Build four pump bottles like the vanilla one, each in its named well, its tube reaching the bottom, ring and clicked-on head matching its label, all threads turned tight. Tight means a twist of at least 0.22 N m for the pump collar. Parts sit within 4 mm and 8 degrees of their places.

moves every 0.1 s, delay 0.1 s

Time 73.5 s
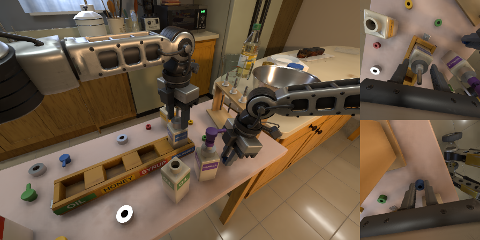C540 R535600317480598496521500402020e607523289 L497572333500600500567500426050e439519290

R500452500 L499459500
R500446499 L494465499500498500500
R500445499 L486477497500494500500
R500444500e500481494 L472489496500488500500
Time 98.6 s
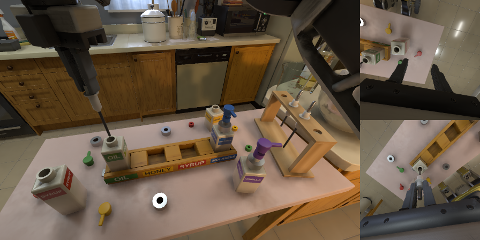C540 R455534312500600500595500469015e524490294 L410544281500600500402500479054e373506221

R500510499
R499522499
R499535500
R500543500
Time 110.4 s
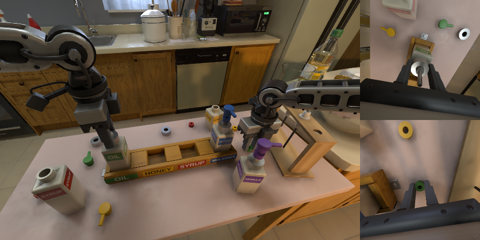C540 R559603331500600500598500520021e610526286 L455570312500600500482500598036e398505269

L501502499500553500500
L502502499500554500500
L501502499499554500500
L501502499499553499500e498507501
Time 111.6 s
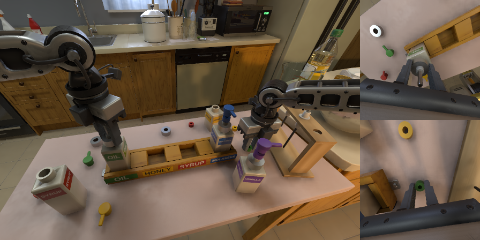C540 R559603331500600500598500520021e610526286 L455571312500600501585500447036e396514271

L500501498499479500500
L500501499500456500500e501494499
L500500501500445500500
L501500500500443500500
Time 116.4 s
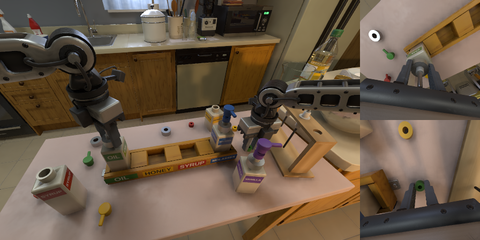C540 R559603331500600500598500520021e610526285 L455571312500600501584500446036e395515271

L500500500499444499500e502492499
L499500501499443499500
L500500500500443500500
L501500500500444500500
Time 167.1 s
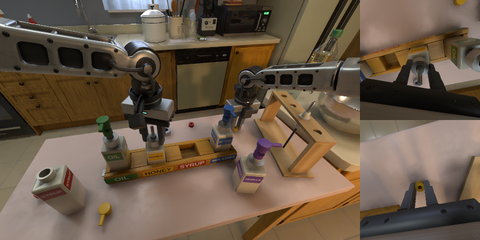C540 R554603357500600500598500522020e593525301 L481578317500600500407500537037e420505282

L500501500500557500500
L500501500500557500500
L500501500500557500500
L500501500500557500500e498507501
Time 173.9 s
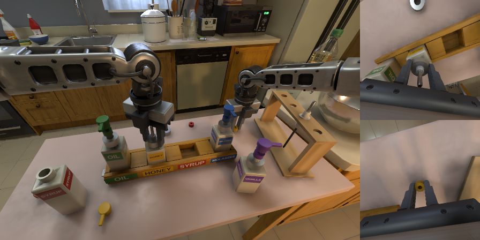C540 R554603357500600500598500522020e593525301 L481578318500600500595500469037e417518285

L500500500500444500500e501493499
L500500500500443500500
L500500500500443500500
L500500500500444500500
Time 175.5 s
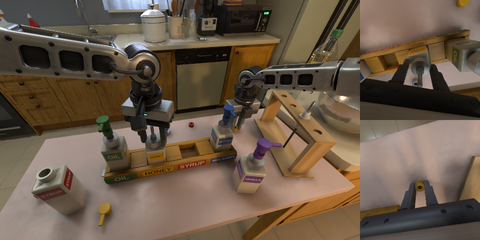C540 R554603357500600500598500522020e593525301 L481579317500600500402501518048e420506282

L500500500500519500500
L500500500500540500500
L500500500500550500500e498506501
L500500500500551500500
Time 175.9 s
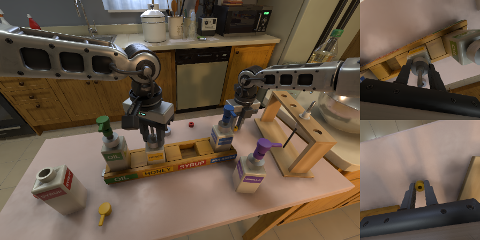C540 R554603357500600500598500522020e593525301 L481579317500600500413500550037e420507283

L500500500500551500490
L500500500500551500500
L500500500500551500500
L500500500500551500500
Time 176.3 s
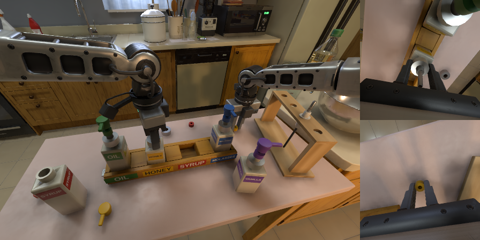C540 R554603357500600500598500522020e593525301 L481578317500600500471500596037e419510283

L500500500500551500500
L501500500500552500500e499504501
L501500500500552500500
L501500500500551500500
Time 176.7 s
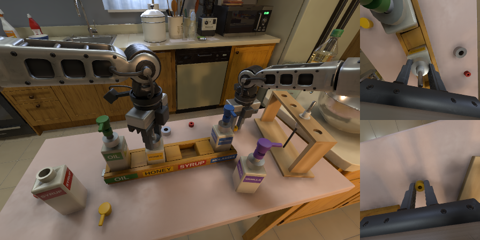C540 R554603357500600500598500522020e593525301 L481579317500600500545500589037e418513284

L500500500500551499500
L500500500500551499500
L501500500500551500500
L501500500500551500500
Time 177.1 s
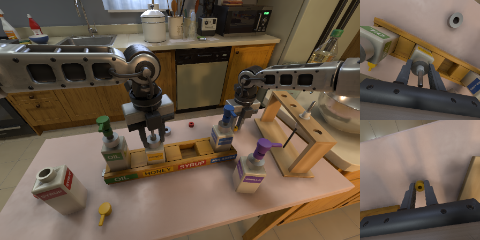C540 R554603357500600500598500522020e593525301 L481579317500600500594500534037e417516284

L501500500500552500500e499503500
L500500500500552499500
L500500500500551499500
L501500500500548500500
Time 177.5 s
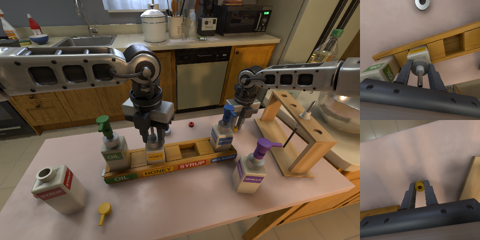C540 R554603357500600500598500522020e593525301 L481579317500600500591500459037e417518284

L501500500500530500500
L501500500500511500500
hold
hold
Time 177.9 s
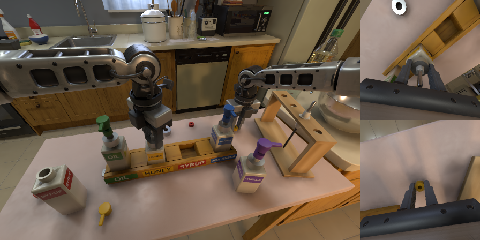C540 R554603357500600500598500522020e593525301 L481579317500600500572500430037e417520285

L500500500500513500500
L500500500500523500500
L500500500500519500500
hold
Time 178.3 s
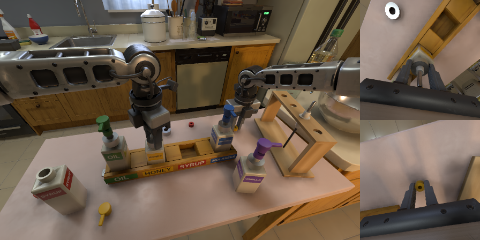C540 R554603357500600500598500522020e593525301 L481579317500600500558500418037e416520285

hold
hold
L500500500500502500513
hold
hold
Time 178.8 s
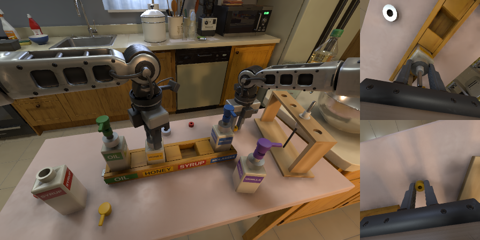C540 R554603357500600500598500522020e593525301 L481579318500600500555500416046e416520285

hold
R500494500 L500494500
R500484500 L500485500
R496471498 L500472500
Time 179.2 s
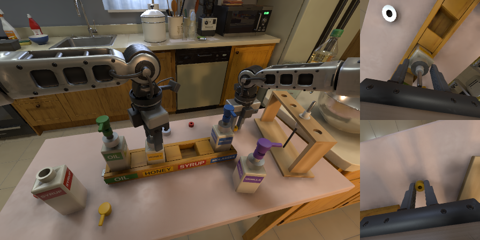C540 R554602357500600500598500522020e593524301 L481578317500600500554500416050e416520285

R490459494500499500500 L500458500e502477496
R481455489500498500500 L495452498500497500500e499474493
R471457484500497500500 L487455496500493500500e494477491
R463463481500496500500 L474462493499488500500e482482486
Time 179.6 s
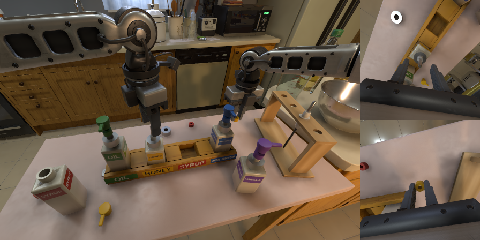C540 R550586355500600500597500523020e594518299 L480562317500600500555500417050e416512283

R459467479500496500500 L460468490499482500500e470485479
R458471477499496500500 L451474488500477500522
R456474476499496500500 L447480486500475500500
R454477476500495500500e476482507 L446484486500474500500
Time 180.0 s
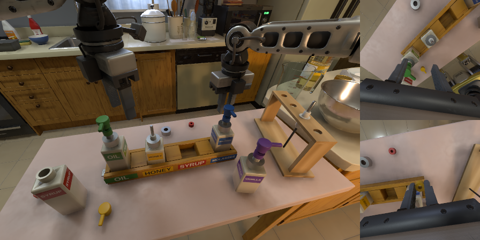C540 R533572346500600500596500529020e589510300 L464548313500600500574500433070e405505274

R454480475500495500500e473482507 L445487486500474500500
R453482475500495500500e471484506 L445489485499474500500
R453484474500495500500 L445492485499474501500
R452485474500495500500 L444493486500474501500
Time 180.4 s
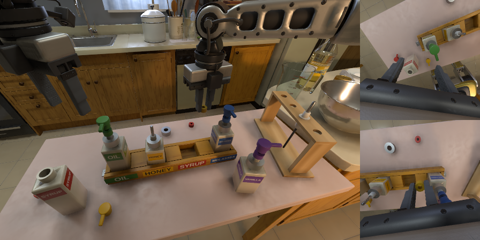C540 R513563335500600500593500536020e578503303 L441542307501600500594499466072e389505260

R452487474499495501500 L443495486500473500500e476506463
R452491475499495501500 L443497485500473500500e479507463
R453495476500496500500 L444499485499474501500e483510468
R462501480500497500500 L446502486499475501500e486512471
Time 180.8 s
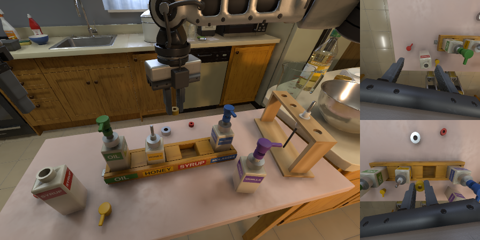C540 R493557324500600500590500543020e562499306 L417539301501600500600499506072e378508244

R475508487500497501500 L450505488500476500500e488512472
R488509493 L460508490500481500500
L475510493500488501500
R500502500 L487509497500493501500
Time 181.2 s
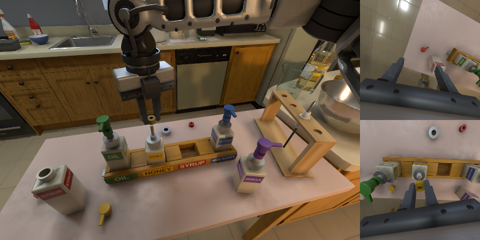C540 R481559318500600500589500546020e552499306 L396541296501600500592499539072e373513233

L495505499
hold
hold
hold
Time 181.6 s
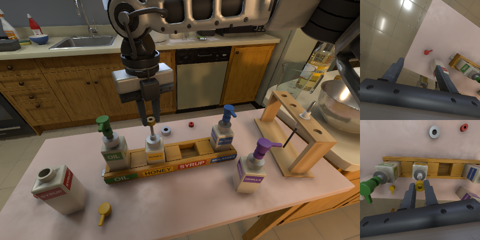C540 R481560317500600500589500546020e552499306 L392544295500600500589500545072e372515230

R499506500
R498513500
R499518500
R500519500
R500518500
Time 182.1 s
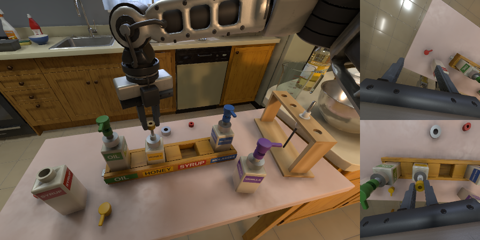C540 R480564318500600500589500546020e551501307 L392544295500600500589500545072e372515230

R500514500
R500508500
R500503500
hold
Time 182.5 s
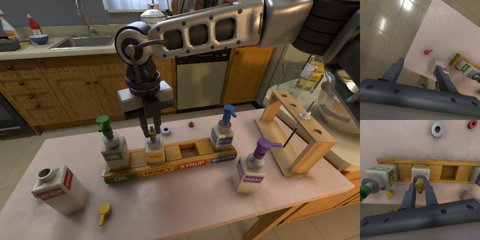C540 R480570318500600500589500546020e551503308 L392544295500600500590500545072e372515230

hold
R500500500500500500514
hold
hold
hold
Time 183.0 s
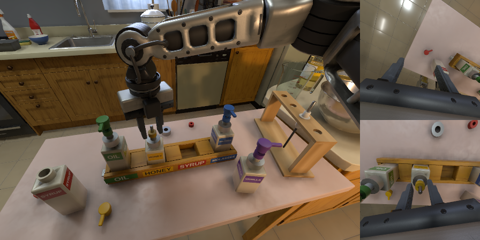C540 R480570318500600500589500546034e551504308 L392544295500600500590500545072e372515230

R500495500
R500485500
R500472500
R500460500
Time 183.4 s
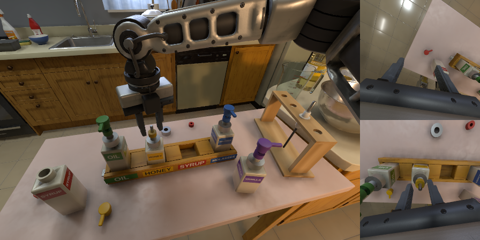C540 R480566318500600500589500546034e551502308 L392544295500600500590500545072e372515230

R496457495
R490462486500499499500
R481473476500498499510 L500500500
R473487466500498500500e476486490
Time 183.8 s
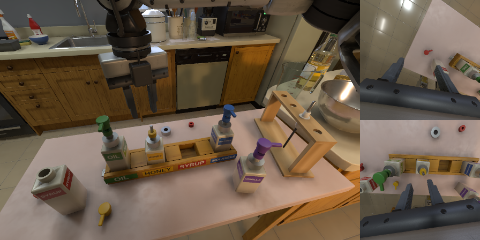C540 R477549314500600500588500547034e550495304 L392544295500600500590500545072e372515230

R469500461500497500500
R468510459500497500500
R469518461500497500500
R471525463
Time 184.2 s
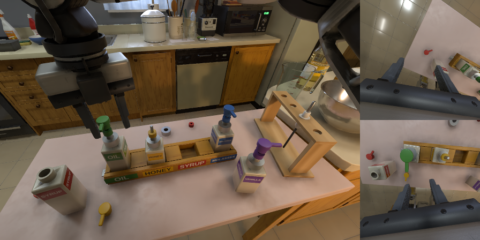C540 R464550297500600500586500551044e538492301 L392544295500600500590500545072e372515230

R474532467500498501500
R478538472500498501500
R485544480
R492549490500499500500
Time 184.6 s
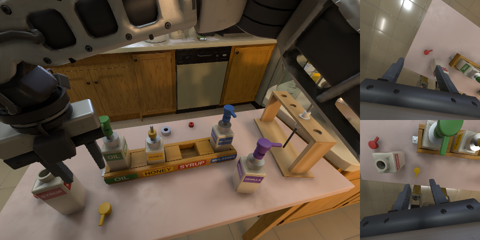C540 R454565284500600500585500553044e524495298 L392544295500600500590500545072e372515230

R497551496
R499550499
R500543500
R501531500
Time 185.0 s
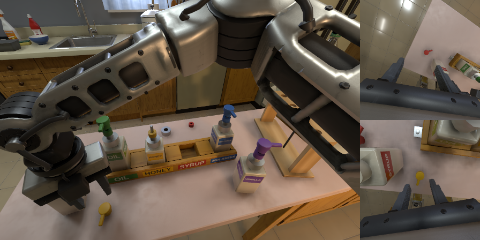C540 R452587282500600500584499554044e518505300 L392544295500600500590500545072e372515230

R500518500
R500507500
hold
hold
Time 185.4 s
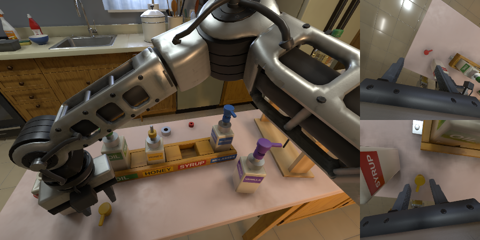C540 R452593282500600500584500553044e516509300 L392544295500600500590500545072e372515230

R500508500
R500517500
R500520500
R500517500
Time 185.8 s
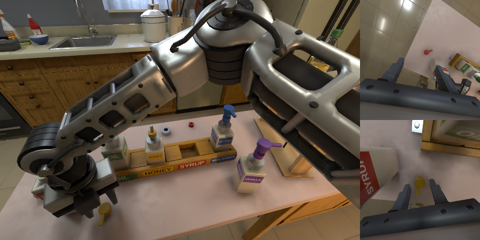C540 R452598282500600500584500554044e515511300 L392544295500600500590500545072e372515230

R500512500
R500506500500500500474
R500501500
R500498500
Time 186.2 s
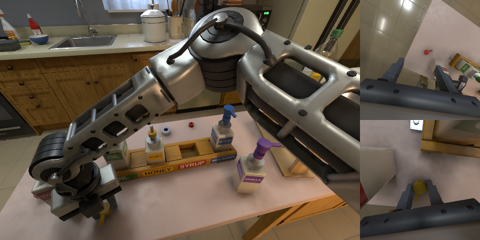C540 R452602282500600500585500553026e514514300 L392544295500600500590500545072e372515230

hold
hold
hold
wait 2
R500490500
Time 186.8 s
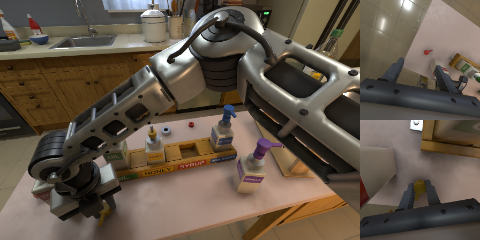C540 R452602282500600500584500554026e514514300 L392544295500600500590500545072e372515230

R500479500
R500466500
R500455500
R501449500
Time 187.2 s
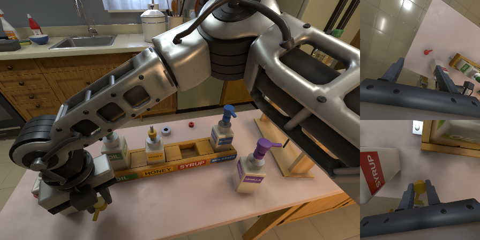C540 R452591282500600500585500553026e516509300 L392544295500600500590500545072e372515230

R501447500
R500447500
R500447501
R502449503
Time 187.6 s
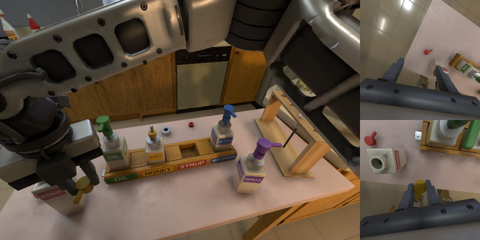C540 R452568282500600500584500554026e521499298 L392544295500600500590500545072e372515230

R506453507500499500500
R514463518500498500500
R523473530500497500500
R529485538499496500500e532498510
